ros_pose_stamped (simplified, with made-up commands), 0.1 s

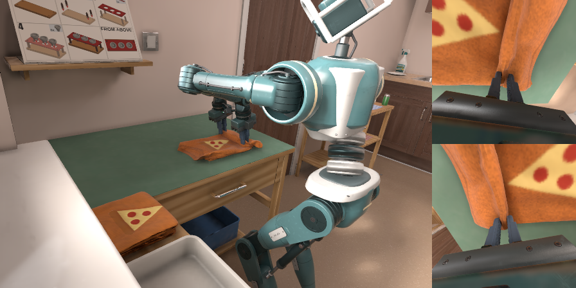R 524 21 40, 0 -24 -97, -1 97 -24, 15. L 376 16 39, 2 -23 -97, 0 -97 23, 14. Base. Camera -426 892 516, 69 -61 -39, -64 -77 7
right_pose: {position: {x: 0.5242, y: 0.0211, z: 0.0405}, orientation: {x: -0.005, y: 0.992, z: -0.122, w: 0.001}}
right_gripper: {position: 0.0154}
left_pose: {position: {x: 0.3761, y: 0.0161, z: 0.0394}, orientation: {x: 0.993, y: 0.001, z: 0.009, w: 0.118}}
left_gripper: {position: 0.0141}
base: {forward: 0.0000, left: 0.0000, turn_left: 0.000}

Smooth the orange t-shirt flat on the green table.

right_pose: {position: {x: 0.5243, y: 0.0210, z: 0.0406}, orientation: {x: -0.005, y: 0.993, z: -0.122, w: 0.001}}
right_gripper: {position: 0.0237}
left_pose: {position: {x: 0.3762, y: 0.0161, z: 0.0392}, orientation: {x: 0.993, y: 0.001, z: 0.009, w: 0.117}}
left_gripper: {position: 0.0244}
